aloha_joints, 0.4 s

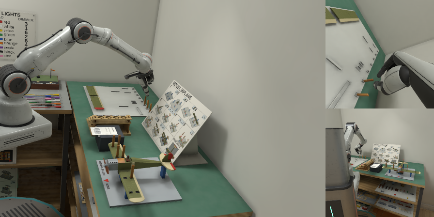R joints 12 46 72 47 44 -131, 868 -45 99, 41 -14 -90, 50 86 9, 4, tips 22 47 177, 22 85 178, 9 62 105, -14 57 94, -31 55 85. Torso joints 485. Base. Camera -599 -1291 793, 74 56 -38, 64 -75 16
[0.202, 0.806, 1.259, 0.815, 0.769, -2.280, 0.03, 0.022, 0.047, 0.177, 0.022, 0.085, 0.178, 0.009, 0.062, 0.105, -0.014, 0.057, 0.094, -0.031, 0.055, 0.085, 0.485, 0.000, 0.000, 0.000]

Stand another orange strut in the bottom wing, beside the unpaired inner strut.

[0.204, 0.820, 1.253, 0.821, 0.771, -2.286, 0.03, 0.022, 0.048, 0.177, 0.023, 0.084, 0.178, 0.009, 0.062, 0.105, -0.014, 0.057, 0.094, -0.030, 0.055, 0.085, 0.485, 0.000, 0.000, 0.000]
